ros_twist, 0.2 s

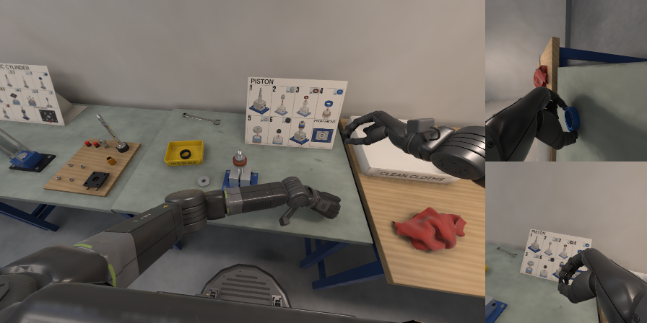R 472 -256 291, 30 53 -80, 95 -10 29, 10, tips 15 34 124, 24 57 125, 6 61 126, -10 43 56, -22 42 51. L 394 -269 17, 57 -35 -74, 53 85 0, 28, tips 15 -17 124, 16 -75 125, 6 -44 66, -10 -40 59, -21 -41 54. Base. Head 6 50. Camera 75 4 640, 62 6 -78, 10 -100 0

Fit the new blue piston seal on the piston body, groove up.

right_twist: {linear: {x: 0.000, y: 0.000, z: 0.000}, angular: {x: 0.00, y: 0.00, z: 0.00}}
right_gripper: {position: 0.000}
right_thumb: {thumb_x: 0.000, thumb_y: 0.000, thumb_z: 0.000}
right_index: {index_x: 0.000, index_y: 0.000, index_z: 0.000}
right_middle: {middle_x: 0.000, middle_y: 0.000, middle_z: 0.000}
right_ring: {ring_x: 0.000, ring_y: 0.000, ring_z: 0.000}
right_little: {little_x: 0.000, little_y: 0.000, little_z: 0.000}
left_twist: {linear: {x: 0.002, y: 0.001, z: 0.030}, angular: {x: 0.00, y: 0.00, z: 0.00}}
left_gripper: {position: 0.013}
left_thumb: {thumb_x: 0.000, thumb_y: 0.000, thumb_z: 0.000}
left_index: {index_x: 0.000, index_y: 0.000, index_z: 0.000}
left_middle: {middle_x: 0.000, middle_y: 0.000, middle_z: -0.009}
left_ring: {ring_x: 0.000, ring_y: 0.000, ring_z: 0.000}
left_little: {little_x: -0.004, little_y: 0.002, little_z: -0.008}
cmd_vel: {linear: {x: 0.000, y: 0.000}, angular: {z: 0.00}}
head: {pan: 0.00, tilt: 0.00}
